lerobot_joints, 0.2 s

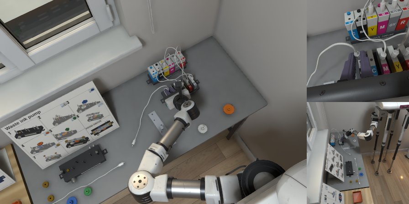R joints -65 83 110 127 -18 -64 -85, 776 4 103, 80 1 -60, 1 -100 0, 11. Torso joints 651. Base. Camera 309 246 1245, 37 -12 -92, -49 -87 -8
{"j1.pos": -64.9, "j2.pos": 83.3, "j3.pos": 109.7, "j4.pos": 127.5, "j5.pos": -18.0, "j6.pos": -64.0, "j7.pos": -84.6, "grip.pos": 10, "t1.pos": 650.8, "forward.pos": 0.0, "left.pos": 0.0, "turn_left.pos": 0.0}

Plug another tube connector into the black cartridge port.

{"j1.pos": -64.9, "j2.pos": 81.7, "j3.pos": 111.0, "j4.pos": 126.7, "j5.pos": -15.9, "j6.pos": -63.8, "j7.pos": -84.8, "grip.pos": 0, "t1.pos": 650.8, "forward.pos": -0.1, "left.pos": 0.1, "turn_left.pos": 0.0}
